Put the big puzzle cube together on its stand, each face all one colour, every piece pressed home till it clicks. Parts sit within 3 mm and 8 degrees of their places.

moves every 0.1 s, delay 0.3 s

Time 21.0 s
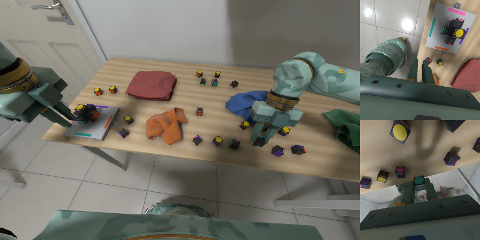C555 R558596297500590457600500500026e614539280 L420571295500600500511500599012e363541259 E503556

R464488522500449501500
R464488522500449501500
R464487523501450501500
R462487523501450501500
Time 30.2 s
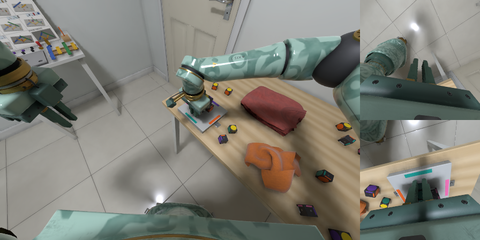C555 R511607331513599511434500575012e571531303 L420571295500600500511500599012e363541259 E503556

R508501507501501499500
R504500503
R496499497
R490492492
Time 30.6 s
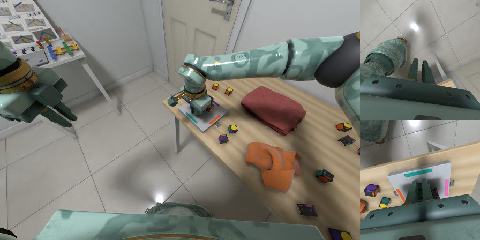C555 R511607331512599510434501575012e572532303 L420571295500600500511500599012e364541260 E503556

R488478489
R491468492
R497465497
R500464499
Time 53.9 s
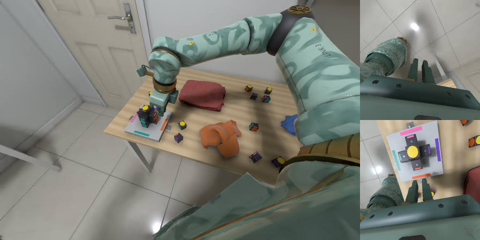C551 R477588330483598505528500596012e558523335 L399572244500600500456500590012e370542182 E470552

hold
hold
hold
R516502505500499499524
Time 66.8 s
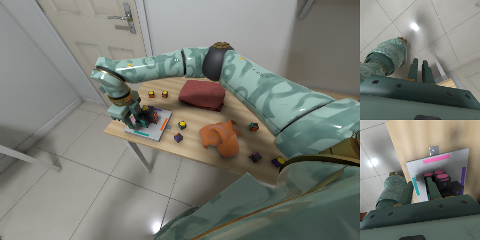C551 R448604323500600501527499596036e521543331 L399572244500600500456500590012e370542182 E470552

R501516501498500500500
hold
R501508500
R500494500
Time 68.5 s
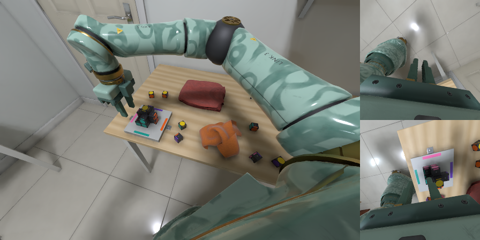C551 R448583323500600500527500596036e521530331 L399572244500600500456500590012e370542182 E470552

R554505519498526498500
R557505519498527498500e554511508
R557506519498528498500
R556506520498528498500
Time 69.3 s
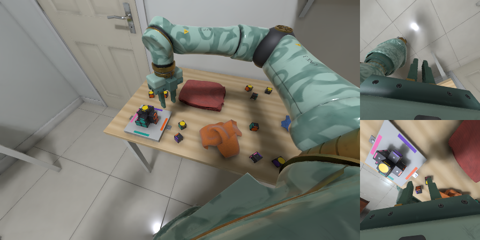C551 R489587339503600495583500555036e563536336 L399571243500600500456500590012e370542182 E470552

R556505520497528498500
R554505519497527499500
R554505519498527500500
R555505520498528500500
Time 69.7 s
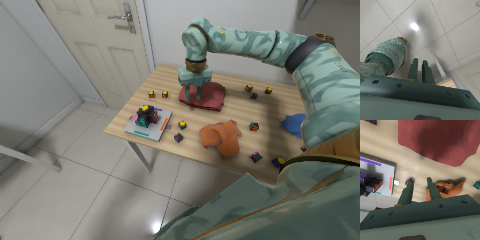C551 R516590350501599489599501510036e585539330 L399571243500600500456500590012e370542182 E470552

R554505520498527500500
R554505521498524500500
R554505521498519500500
R555505521499510500500
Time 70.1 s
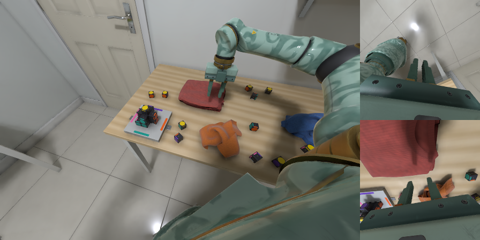C551 R538592358495599486596501473036e600540320 L399571243500600500456500590012e370542182 E470552

R556505521
R555506520
R554506521
R554506521
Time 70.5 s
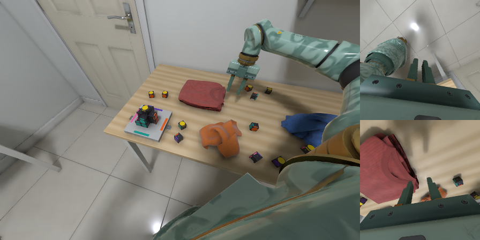C551 R565595369491598485588501452036e607540314 L399572243500600500456500590012e370542182 E470552

R552507520
R540510516
R523512510
R510507505
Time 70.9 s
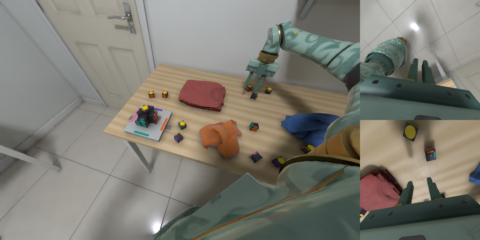C551 R586598377491598485588501452036e607541314 L399572243500600500456500590012e370542182 E470552

hold
R500500500
hold
hold
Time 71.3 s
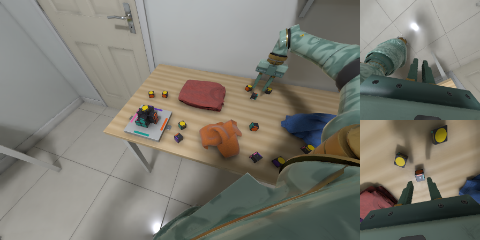C551 R596601381492599485588500452036e605542316 L399572243500600500456500590012e370542182 E470552

hold
R499510500
R500521501
R500524501499500500500
R500520500
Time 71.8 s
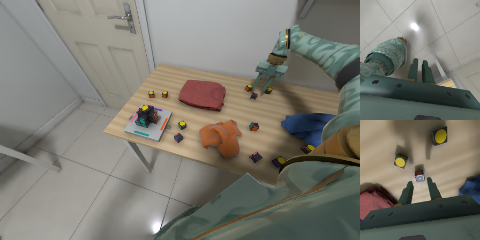C551 R596602381492599486588500452036e605542316 L399572243500600500456500590012e370542182 E470552

R500512500
R500505500
R500502500
hold
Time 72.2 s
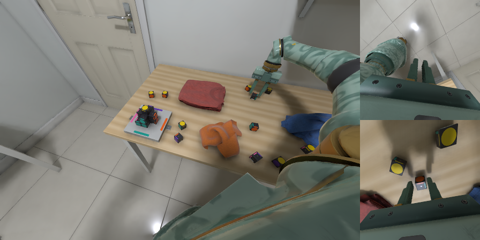C551 R596612381492598484588499452036e603545318 L399572243500600500456500590012e370542182 E470552

hold
hold
R500499499500500500464
hold
hold
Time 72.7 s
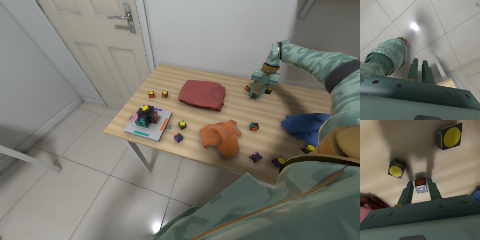C551 R596613381492598485588500452036e602545318 L399572243500600500456500590012e370542182 E470552

hold
R499491499
R496475497
R486467490500502500500
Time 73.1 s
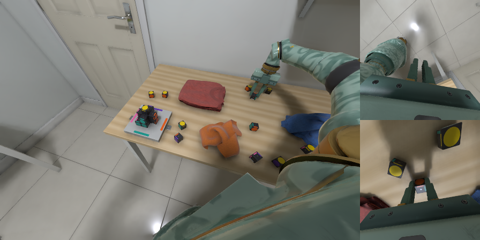C551 R596613381492598485588499452026e603545318 L399572243500600500456500590012e370542182 E470552

R471470479500504500500
R459478472500506500500
R454486469500506501500
R453491469499506501500
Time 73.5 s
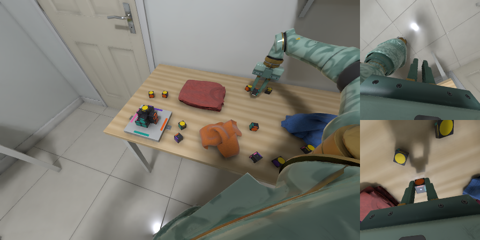C551 R589601377492599486586500450026e608541313 L399572243500600500456500590012e370542182 E470552

R452492468499506501500
R452492467499506501500
R452492467499506501500
R452492468499506501500
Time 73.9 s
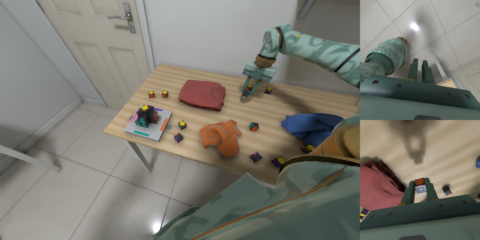C551 R568596363491599487581500442026e612540308 L399572243500600500456500590012e370542182 E470552

R451492468499506501500e494498510
R451492468500506501500
R452492469500506501500
R453493469499506501500
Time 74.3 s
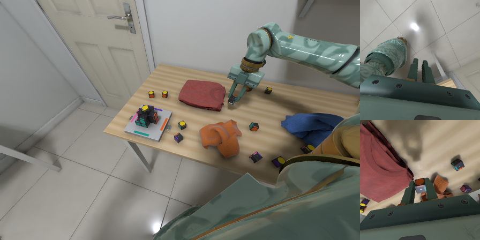C551 R548593349489599487576500435026e611540310 L399572244500600500456500590012e370542182 E470552

R452493468499506501500
R451492468499506501500
R452492469499506501500e465500527
R452493469500506501500
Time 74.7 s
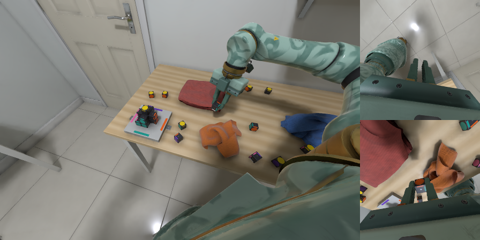C551 R527589335488599489569501428026e603540318 L399572244500600500456500590012e370542182 E470552

R451492469500506501500
R452492469499506501500
R452492469499506501500
R451492468500506501500
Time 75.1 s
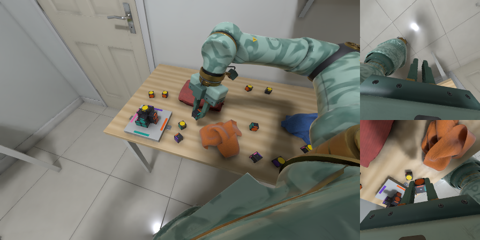C551 R506585321487599490562501422026e586541329 L399572243500600500456500590012e370542182 E470552

R452492469500506501500
R457493472499506501500
R469495479499504501500
R481497487
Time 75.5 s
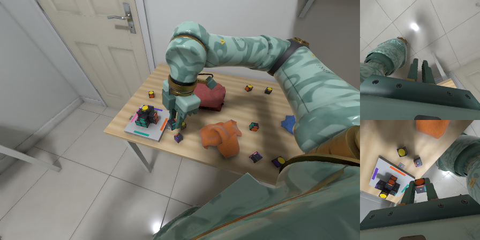C551 R485582307486599492555501416026e560541337 L399572243500600500456500590012e370542182 E470552

hold
R499499499500501500500
hold
hold
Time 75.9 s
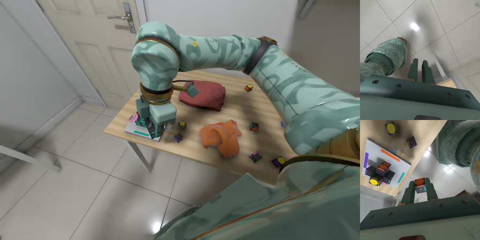C551 R476581301485599492552501414026e548541337 L399572244500600500456500590012e370542182 E470552

R500500499 B501502498
B503507490
B506514479
B510522468
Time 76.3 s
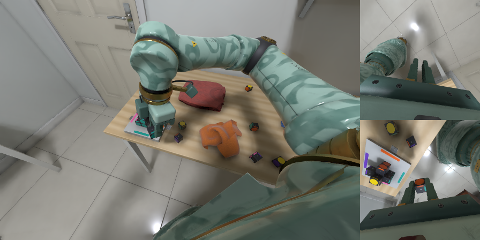C551 R476581301485599492551501414026e548541337 L399572243500600500456500590012e370542182 E470552

B514529458
B517535448
B520541440
B522545434
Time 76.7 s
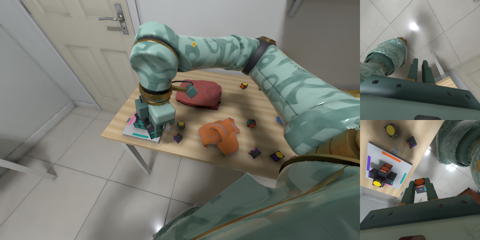C551 R476581301485599492551501414026e548541338 L399572244500600500456500590012e370542182 E470552

B524548429
B525550426
B527552423
B527552423
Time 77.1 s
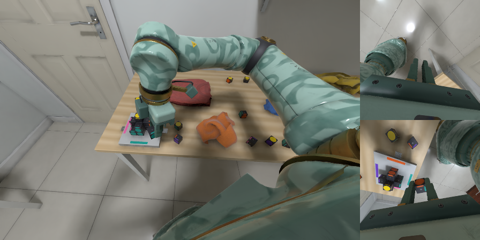C551 R476581301485599492551501414026e548541338 L399572244500600500456500590012e370542182 E470552

B526551424
B525549427
B523546432
B521543437
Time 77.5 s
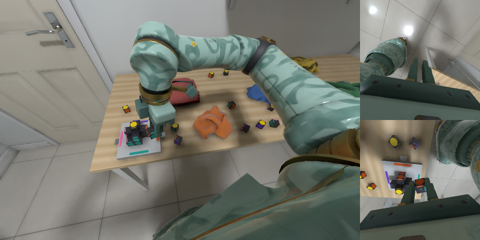C551 R476581301485599492551501414026e548541337 L399572244500600500456500590012e371542182 E470552

B518537445
B516532453
B512526463
B509519472
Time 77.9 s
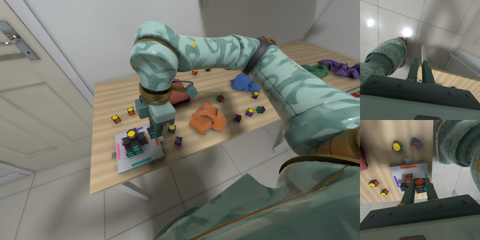C551 R476581301485599492551501414026e548541338 L399572244500600500456500590012e371542182 E470552

B505512483
hold
hold
hold
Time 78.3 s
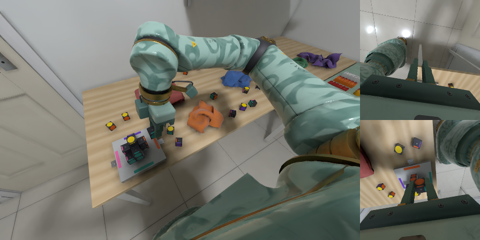C551 R476581300485599492551501414026e548541337 L399572243500600500456500590012e371542182 E470552

hold
hold
hold
R501502499
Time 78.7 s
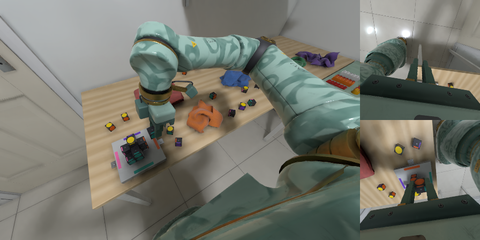C551 R476581300485599492551501414026e548541337 L399572243500600500456500590012e370542182 E470552

R505514498
R509528497
R511538496
R512543496
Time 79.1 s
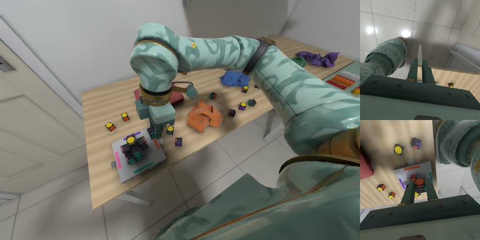C551 R477584300485599492551501414026e549543337 L399572244500600500456500590012e370542182 E470552

R508536497500499500500
R504525498
R502512499500500500500
hold
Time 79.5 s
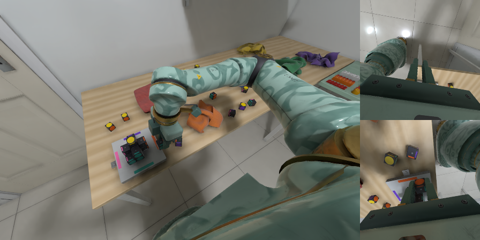C551 R481601299485599492552501414026e554553336 L399572243500600500456500590012e370542182 E470552

hold
hold
hold
R491499501
R483499501499501500500
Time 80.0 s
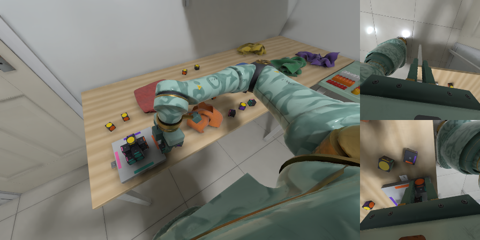C551 R482604299485599492552500414026e555555336 L399572243500600500456500590012e370542182 E470552

R480499502
R481500502
R488503501
R496506500
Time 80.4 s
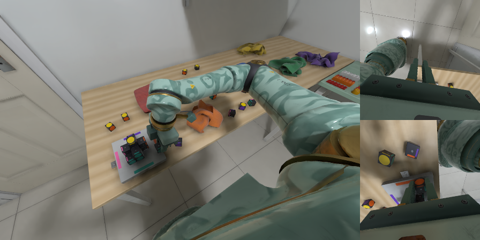C551 R476604299486599491551499414026e550555336 L399572243500600500456500590012e370542182 E470552

R496507498
R493505497
R494503498
R497502499
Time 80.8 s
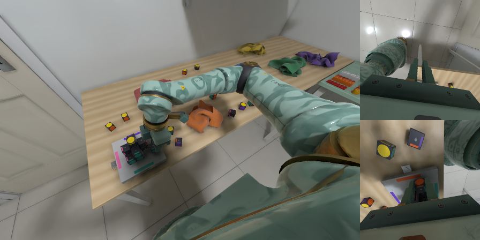C551 R472606299486599491551500414026e546557335 L399572244500600500456500590012e370542182 E470552

hold
hold
hold
R500499499499500500510
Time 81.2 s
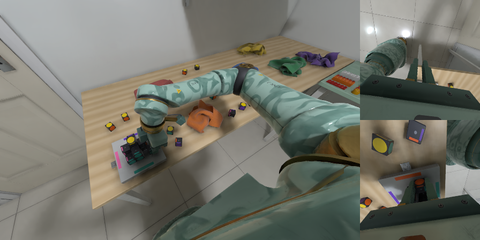C551 R470608299485599491551500414026e544558335 L399572244500600500456500590012e370542182 E470552

hold
hold
hold
R506500504501500500500
R517501510
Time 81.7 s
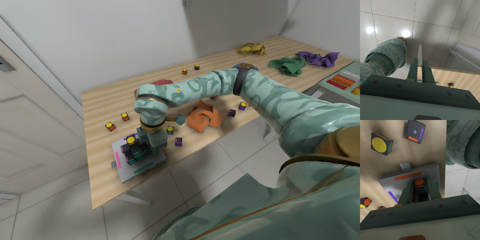C551 R470608299485598490551499414036e544558335 L399572243500600500456500590012e370542182 E470552

R519500509
R512500502
R506500493
R506500485
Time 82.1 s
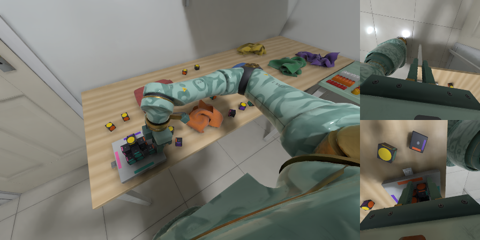C551 R475608302485598491551500414036e550557335 L399572243500600500456500590012e370542182 E470552

R503499484
R496499489
R491500493
R490500494
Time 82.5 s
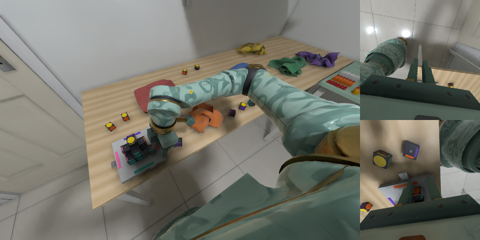C551 R477608297485599491551500414036e550558335 L399572244500600500456500590012e370542182 E470552

R491499494
R492499495500500501500
R495499498
R500498500
